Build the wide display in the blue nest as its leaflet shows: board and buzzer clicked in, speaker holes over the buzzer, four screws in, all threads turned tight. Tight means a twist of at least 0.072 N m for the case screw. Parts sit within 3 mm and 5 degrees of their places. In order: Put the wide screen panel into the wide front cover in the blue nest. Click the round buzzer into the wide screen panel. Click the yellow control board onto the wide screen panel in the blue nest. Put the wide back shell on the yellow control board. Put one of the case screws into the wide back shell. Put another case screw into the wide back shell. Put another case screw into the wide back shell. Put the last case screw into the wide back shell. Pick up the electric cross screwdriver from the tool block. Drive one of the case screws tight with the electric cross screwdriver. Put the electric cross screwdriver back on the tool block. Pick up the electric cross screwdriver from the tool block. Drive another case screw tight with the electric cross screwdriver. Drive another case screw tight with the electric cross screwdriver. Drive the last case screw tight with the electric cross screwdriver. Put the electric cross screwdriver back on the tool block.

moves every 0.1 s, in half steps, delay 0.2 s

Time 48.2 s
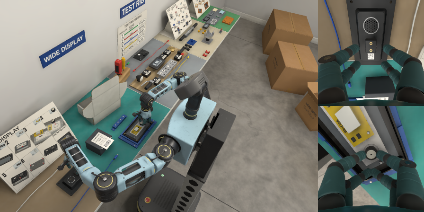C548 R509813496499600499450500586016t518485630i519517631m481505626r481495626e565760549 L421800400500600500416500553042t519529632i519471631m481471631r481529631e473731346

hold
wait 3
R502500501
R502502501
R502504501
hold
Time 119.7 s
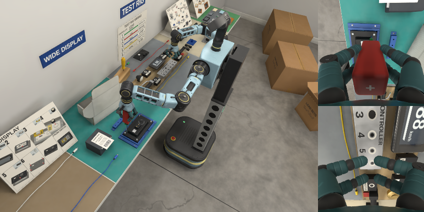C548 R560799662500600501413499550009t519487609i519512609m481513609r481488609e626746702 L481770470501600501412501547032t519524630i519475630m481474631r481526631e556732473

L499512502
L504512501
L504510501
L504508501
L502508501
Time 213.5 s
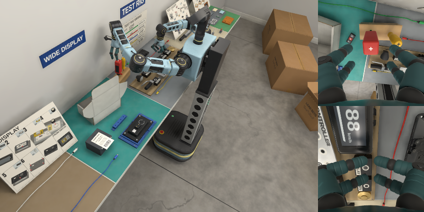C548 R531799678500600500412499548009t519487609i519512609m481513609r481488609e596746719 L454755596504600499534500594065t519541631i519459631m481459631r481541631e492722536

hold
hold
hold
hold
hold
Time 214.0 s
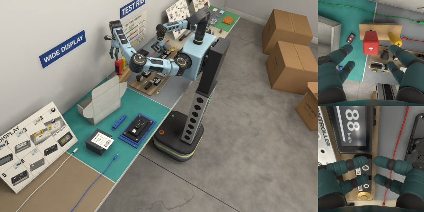C548 R531799678500600500412499548009t519487609i519512609m481513609r481488609e596746719 L454755596504600499534500594065t519541631i519459631m481459631r481541631e492722536

hold
hold
hold
hold
hold
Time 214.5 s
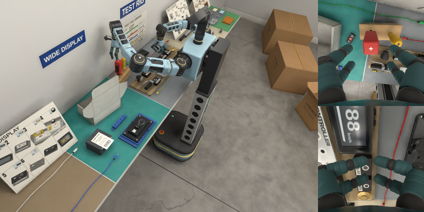C548 R531799678500600500412499548009t519487609i519512609m481513609r481488609e596746719 L454755596504600499534500594065t519541631i519459631m481459631r481541631e492722536

done
